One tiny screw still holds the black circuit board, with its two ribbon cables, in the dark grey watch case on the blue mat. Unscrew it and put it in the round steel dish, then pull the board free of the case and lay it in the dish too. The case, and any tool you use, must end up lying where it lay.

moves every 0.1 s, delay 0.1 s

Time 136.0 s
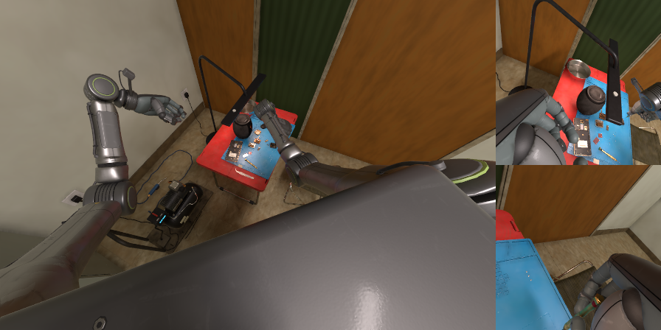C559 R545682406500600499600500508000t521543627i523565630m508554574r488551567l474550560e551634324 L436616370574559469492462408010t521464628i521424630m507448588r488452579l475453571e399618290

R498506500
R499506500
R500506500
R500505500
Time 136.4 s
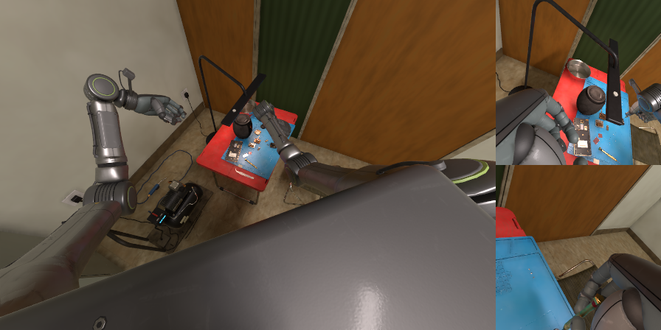C559 R544685406500600499600500508000t521543627i523565630m508554574r488551567l474550560e550633324 L436616370574559469492462408010t521464628i521424630m507448588r488452579l475453571e399618290

hold
R500501499
R500501499
hold
R500502499
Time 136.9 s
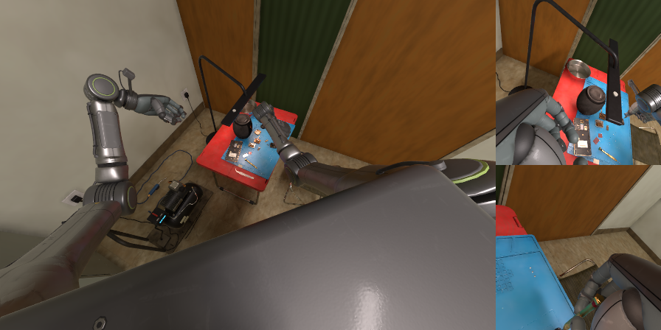C559 R544686406500600499600500508000t521543627i523565630m508554574r488551567l474550560e550633324 L436616370574559469492462408010t521464628i521424630m507448588r488452579l475453571e399618290

R500499499
hold
Rt503510496
hold
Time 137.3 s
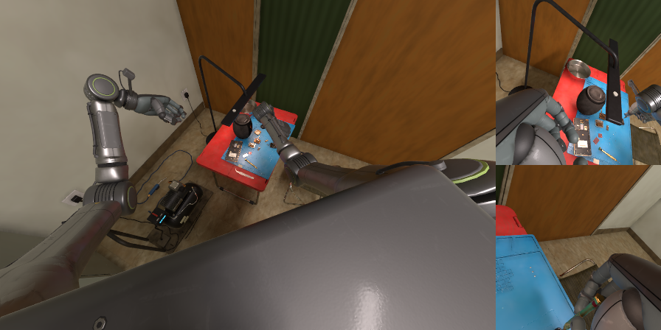C559 R544686406500600499600500508000t521543627i523565630m508554574r488551567l474550560e550633324 L436616371574559469492462408010t521464628i521424630m507448588r488452579l475453571e399618290

hold
hold
R500499499500499500500t501508496i500492496
R500500500500490500500t501505498i500495498
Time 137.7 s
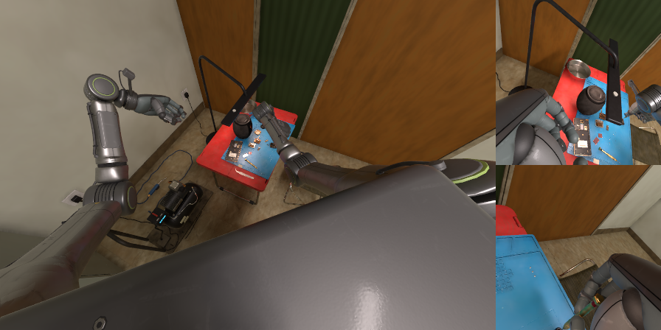C559 R544686406500600499600500508000t522543628i523565630m508554574r488551567l474550560e550633324 L436616370574559469492462408010t521464628i521424630m507448588r488452579l475453571e399618290

R500500501500480500500t501504498i500496498
R500500501500471500500
R500501501500466500500t501505498
R500501501501464500500t501507497i501495497
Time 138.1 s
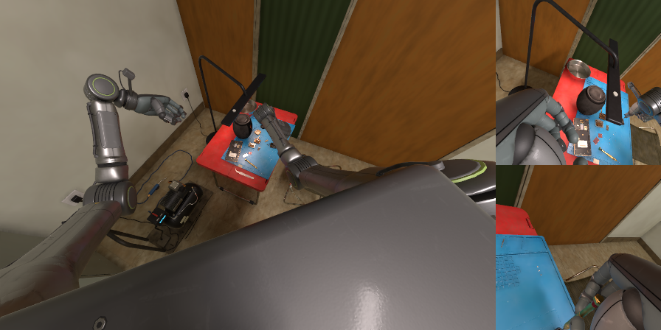C559 R544686407500600499596501527000t522543628i522565630m508554574r488551567l474550560e552637319 L436616370574559469492462408010t521464628i521424630m507448588r488452579l475453571e399618290

R499501501501463500500i501494497
R499501501501463500500t501508496i502493496
R499501501501463500500t501509496i502492496
R499501501501463500500t501510496i502491496
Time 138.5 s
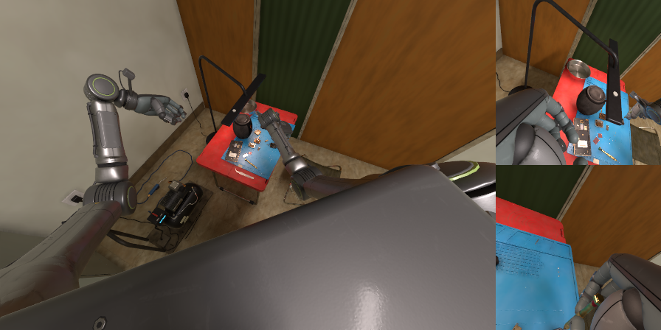C559 R544686408500600499579501562000t522543627i523565629m508554574r488551567l474550560e558642311 L436616371574559469492462408010t521464628i521424630m507448588r488452579l475453571e399618290

R499501500501463500500
R498501500500463500500
R499501500500464500500
R498502500500464500500
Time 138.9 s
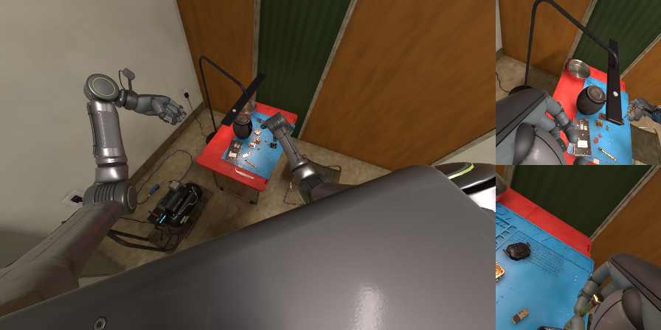C559 R543686408500600499554500584000t522543627i524565630m508554574r488551567l474550560e564644307 L436616371574559469492462408010t521464628i521424630m507448588r488452579l475453571e399618290

R498502499501463500500
R498502499501463500500
R499501499500463501500
R499501499500463501500
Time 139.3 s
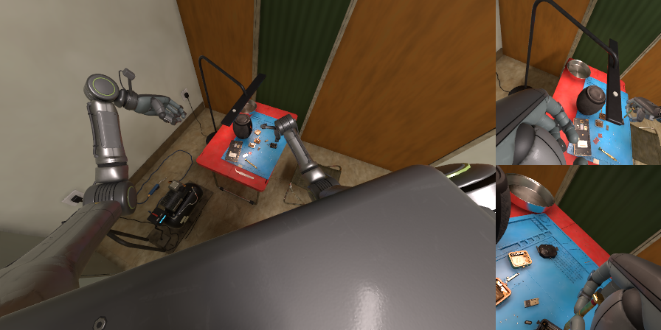C559 R543686408501600499518500598000t522543627i524565630m508554574r488551567l474550560e572645305 L436616371574559469492462408010t521464628i521424630m507448588r488452579l475453571e399618290

R499501499500463501500
R499501498500463501500
R499501498500464501500
R499502498500464501500
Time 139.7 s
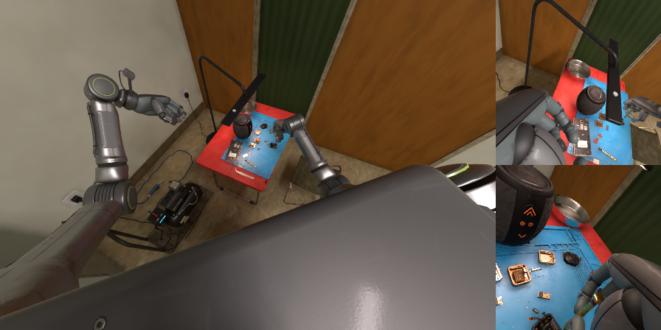C559 R542686408501600500474501597000t522543627i524565630m508554574r488551567l474550560e583642307 L436616371574559469492462408010t521464628i521424630m507448588r488452579l475453571e399618290

R499501498500464501500
R499501498500463501500
R499501498500463501500
R499501498500463501500
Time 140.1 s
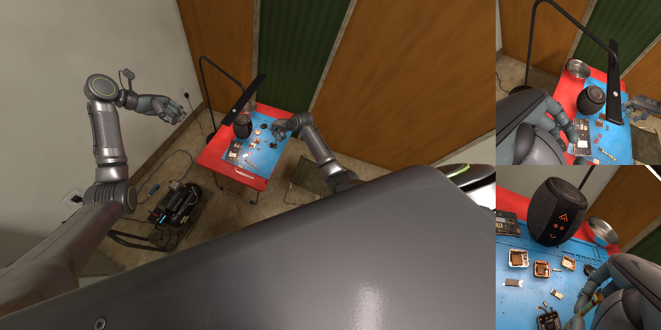C559 R541686408501600500444501583000t522543627i524565630m508554574r488551567l474550560e587639310 L436616371574559469492462408010t521464628i521424630m507448588r488452579l475453571e399618290

R499501498500463500500
R499501498500463500500
R499501498500463501500
R499501497500463501500
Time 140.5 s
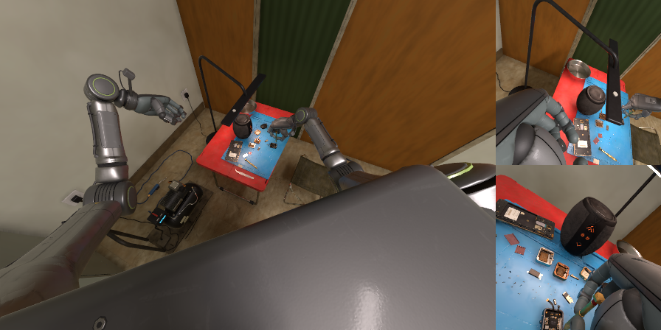C559 R541686408501600500417501555000t522543627i524565630m508554574r488551567l474550560e589634317 L436616371574559469492462408010t521464628i521424630m507448588r488452579l475453571e399618290

R500501497500464501500
R499501497500463500500
R500501497500463500500
R499501497499463500500
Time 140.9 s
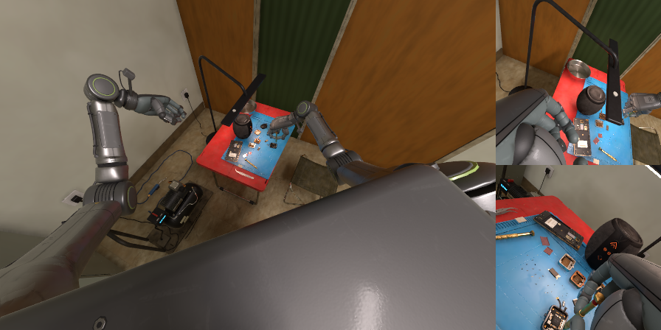C559 R540686407501600501401501515000t522543627i524565630m508554574r488551567l474550560e586627327 L436616371574559469492462408010t521464628i521424630m507448588r488452579l475453571e399618290

R500501496499463500500
R500500496499463500500
R500500496499464500500
R499500497499473500500
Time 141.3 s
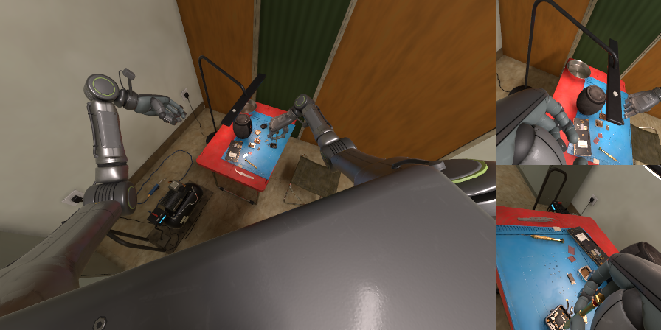C559 R541686407501600501403501477000t522543627i524565630m508554574r488551567l474550560e579620337 L436616371574559469492462408010t521464628i521424630m507448588r488452579l475453571e399618290

hold
R500501498
R500501498500497500500
hold
